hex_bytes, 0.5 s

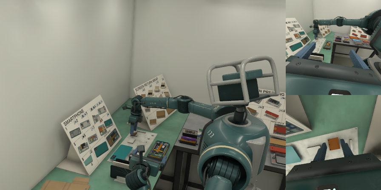R -7 900 1686, -8 100 4, 32 -1 95, 45. L 72 681 1076, 27 10 96, 96 10 -28, 110. Base. Camera 936, 2 36 93, 100 -6 0

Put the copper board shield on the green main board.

7F38048838117F5801963800800800800800800000800800800
